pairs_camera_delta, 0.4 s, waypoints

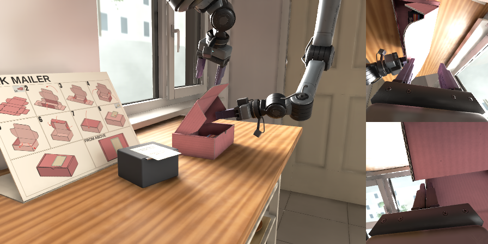R 139 -27 1088, -88 14 45, -42 21 -88, 6. L 85 -147 956, -13 75 65, -83 -44 34, 60. Base. Camera 1034, 0 -98 -20

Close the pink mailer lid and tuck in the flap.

R: position x=-1 y=+0 z=-1 rotation rx=+0.1 ry=-0.1 rz=+0.2 grip=-6 | L: position x=+9 y=+44 z=+5 rotation rx=-7.1 ry=+2.8 rz=-13.0 grip=+1 | base forward=+0 left=+0 turn_left=+0.0
